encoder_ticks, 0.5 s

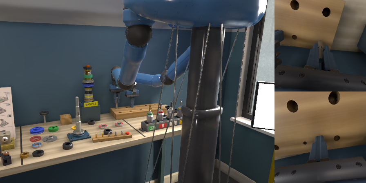R joints -19 38 52 0 -90 24, 621 -31 54, 0 0 -100, 9 100 0, 0. L joints -13 37 62 0 -100 8, 632 90 102, 0 0 -100, 9 100 0, 13. Torso joints 729. Base. Camera -786 686 548, 85 -46 -24, -47 -88 2
1834,2486,2638,2048,1021,2318,0,1901,2473,2759,2047,908,2139,13,729,0,0,2048

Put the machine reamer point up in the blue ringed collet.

1834,2479,2615,2047,1051,2318,0,1901,2479,2774,2045,889,2139,0,729,0,0,2048
